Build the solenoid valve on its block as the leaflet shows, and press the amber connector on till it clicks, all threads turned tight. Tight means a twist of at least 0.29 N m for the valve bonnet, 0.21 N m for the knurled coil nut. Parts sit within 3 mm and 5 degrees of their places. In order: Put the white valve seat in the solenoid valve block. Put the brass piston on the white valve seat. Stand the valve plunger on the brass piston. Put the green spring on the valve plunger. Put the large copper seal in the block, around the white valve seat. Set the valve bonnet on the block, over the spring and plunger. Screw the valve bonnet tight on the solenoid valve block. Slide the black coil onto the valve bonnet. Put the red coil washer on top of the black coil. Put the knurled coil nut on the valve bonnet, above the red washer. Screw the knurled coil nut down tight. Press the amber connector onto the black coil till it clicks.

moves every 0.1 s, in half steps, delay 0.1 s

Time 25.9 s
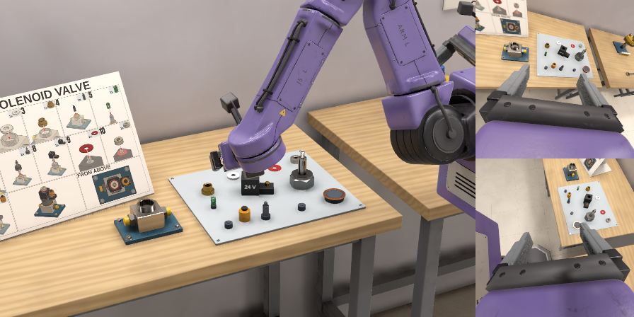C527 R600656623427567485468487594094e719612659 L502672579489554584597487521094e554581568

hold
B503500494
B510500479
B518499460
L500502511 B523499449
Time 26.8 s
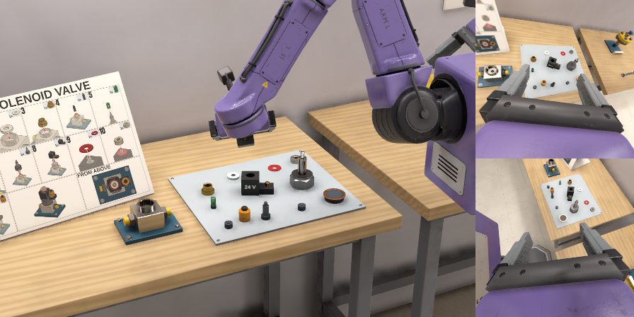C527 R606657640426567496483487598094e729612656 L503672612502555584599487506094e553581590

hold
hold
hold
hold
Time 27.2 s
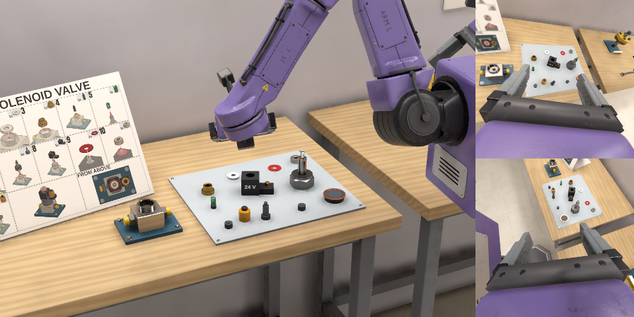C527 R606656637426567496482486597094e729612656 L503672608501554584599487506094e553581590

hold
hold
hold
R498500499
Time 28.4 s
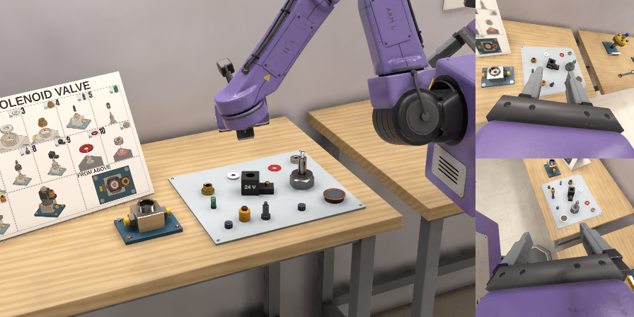C527 R606656638426567496482487597094e729612656 L503663609501554584599487507046e559580592

L502382501e576494515
L502386501e568492503
L501398498e555496503
L500414500e540500501
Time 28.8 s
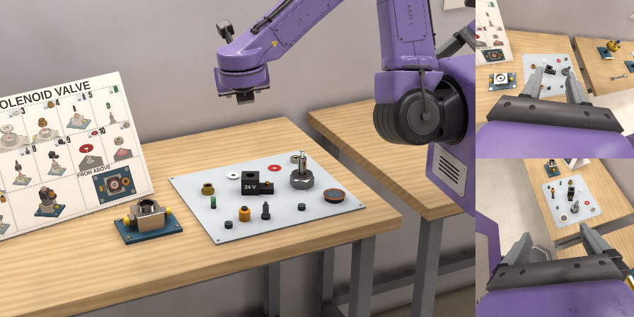C527 R606656638426567496482486597094e729612656 L503647609501554584599487507046e569579594

L500430500e530500499
L499448502
L500462500
L500478500
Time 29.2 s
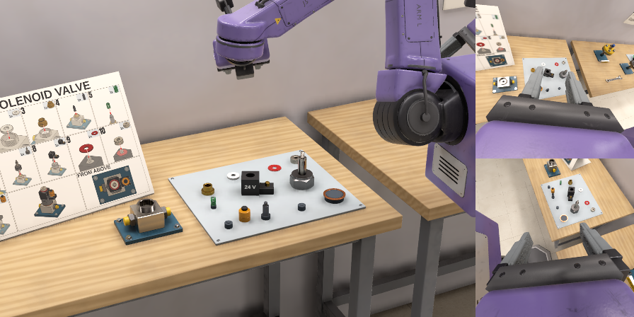C527 R606656638426567496482487597094e729612656 L503636609501554584599487507046e575579594

hold
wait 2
L500500500
hold
L500500500
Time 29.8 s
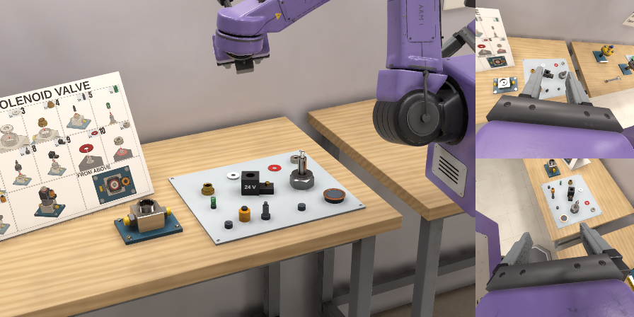C527 R606656638426567496482487597094e729612656 L503634609502554584599487506046e576578593

L497504503
L490510513497500501500
L481520525496500500500
L474530537493500501500e481506514
L466542549491500501500e475506514
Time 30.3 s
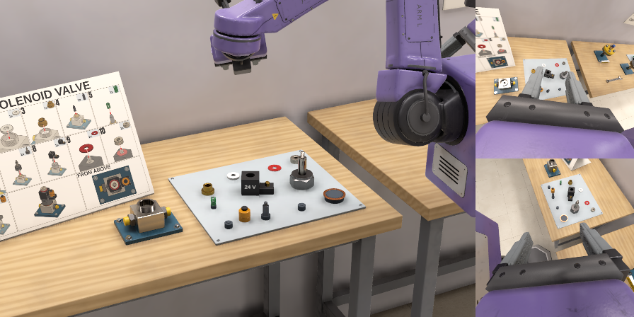C527 R606656638426567496482486597094e729612656 L501636611501555583599488507046e575579594

L460554562488502502500e472508517
L455566575486502503500e465512523
L454582587483502506500e461516528
L454596600482502508500e458520531
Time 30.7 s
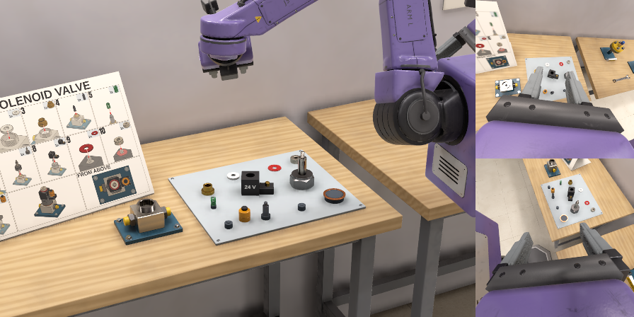C527 R606656638426567496482486597094e729612656 L495644621502560580599489506046e570580596

L458612610481504510500e454526535
L465624620481504510500e449530536
L474636630480504512500e447534537
L488646637482506512500e444538538
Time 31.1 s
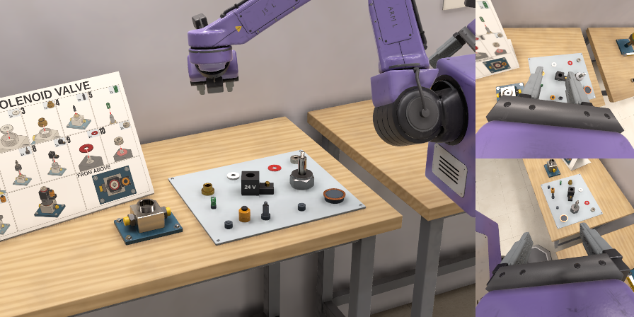C527 R606656638426567496482486597094e729612656 L488662638501568573600493505046e563584601

L501652643483506515500e442544537
L519656647485506516500e442548537
L533654649486504518500e443552535
L550646649488504519500e442554533
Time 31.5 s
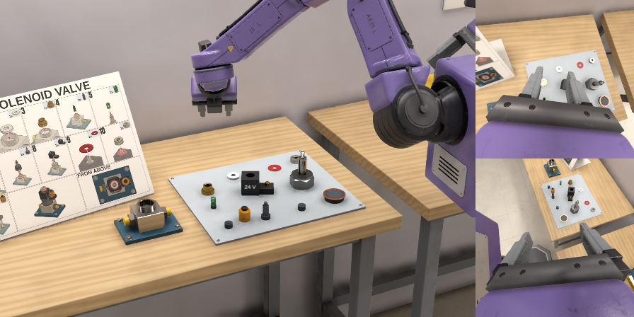C527 R606656638426567496482486597094e729612656 L488686661499575567600501501046e553590607

L562634647489502517500e441558528
L572618643491498516500e443560525
L580598635492494514500e444562521
L581576627495488513500e444562516
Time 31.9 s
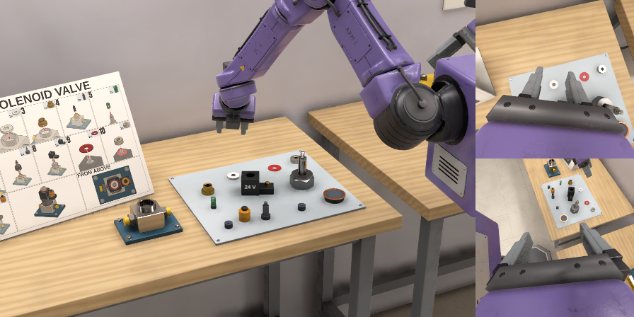C527 R606656638426567496482486598094e729612656 L497707684492578562600510500046e544600612

L579554615494484510500e445564513
L572534600491480507500e446564506
L561518580488476504500e445566502
L544508556483472500500e446566496
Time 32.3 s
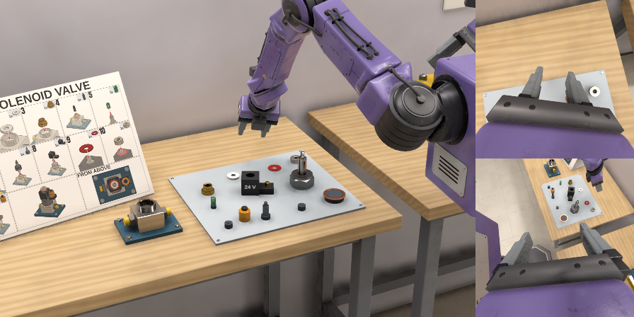C527 R606656638426567496482487598094e729612656 L510716702483580558598516507046e535610615

L526502527481468494500e444566489
L508500501478466491500e441568481
L491496479475464488500e441566474
L475490464472462484500e443564469
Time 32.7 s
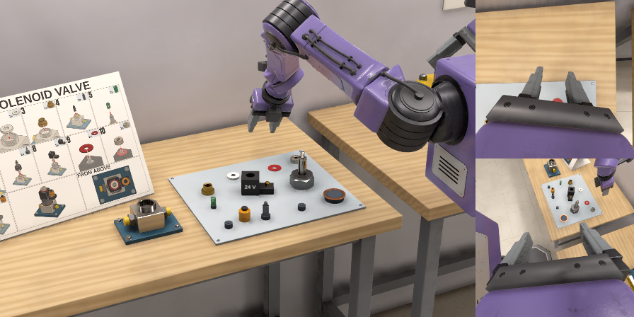C527 R606656638426567496482487598094e729612656 L514717707476586545596515522046e527620614

L465484452471462482500e448560464
L458480443471464480500e451556461
L454476437472464478500e457550461
L454472432473466476500e462546461
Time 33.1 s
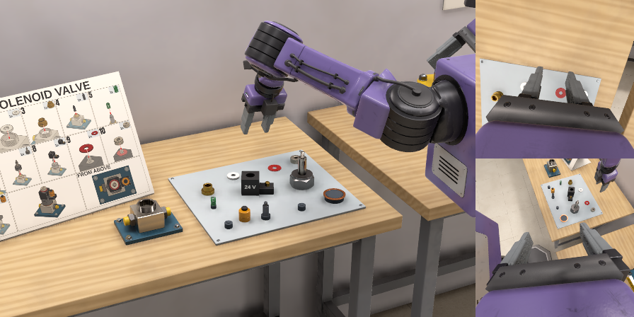C527 R606656638426567496482487597094e729612656 L509715699478594527591511539046e518630608

L455472430475468477500e467540463
L456472431477470476500e472532463
L461474435481474477500e475532466
L465474441483476478500e480528470
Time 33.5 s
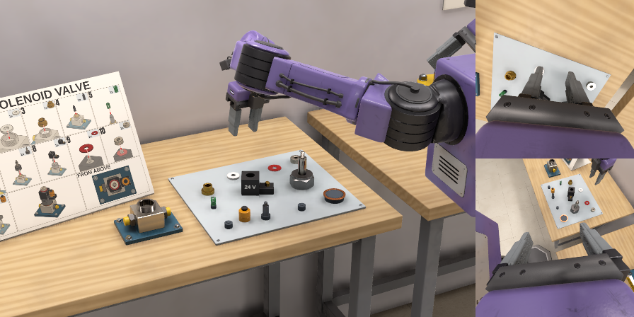C527 R606656638426567496482487597094e729612656 L502710689487599511584505554046e512636602

L473478448486480481500e484522476
L477480456487482484500e489514478
L484484465490486487500e492508482
L489488474493490491500e494508489
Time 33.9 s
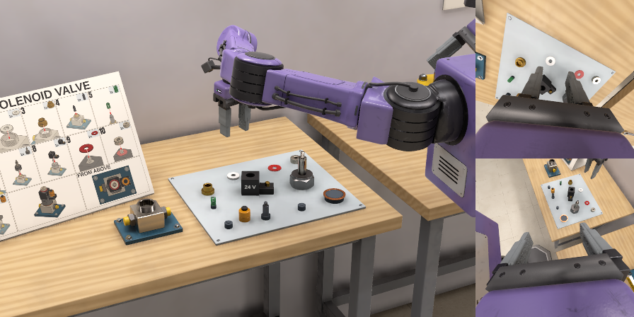C527 R606656638426567496482487597094e729612656 L497707681496600502578501562046e509640597

hold
L497498492499498497500
hold
hold
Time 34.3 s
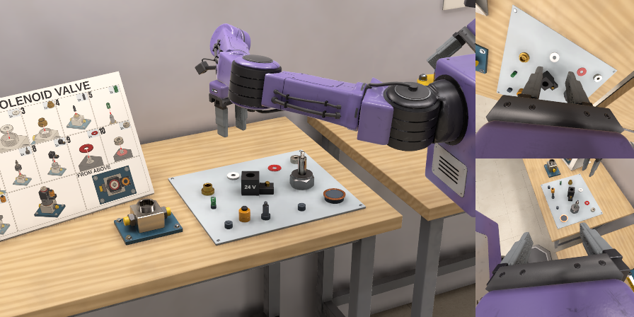C527 R606656638426567496482487597094e729612656 L496706678500600500576500565046e508641596

hold
L500514500
L500532500
L502558501
L502576501
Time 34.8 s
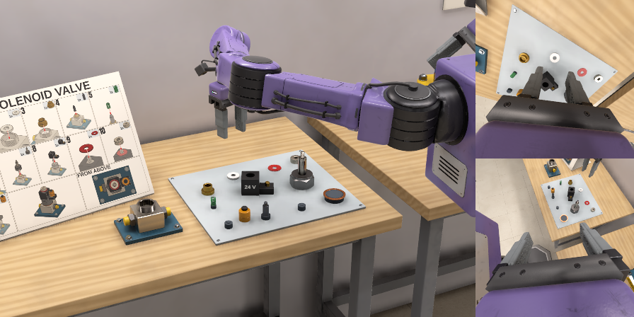C527 R606656638426567496482486597094e729612656 L496707678500600500576500565046e508642595

L503582499
L501578498
L501568498
L501556498
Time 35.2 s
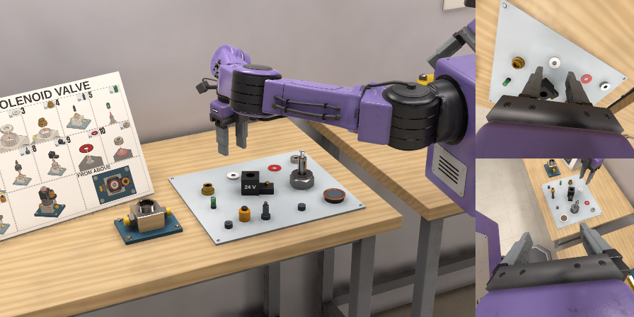C527 R606656638426567496482487598094e729612656 L496719678500600500576500565046e509646597

L500542500
L500528500
L502516501
hold
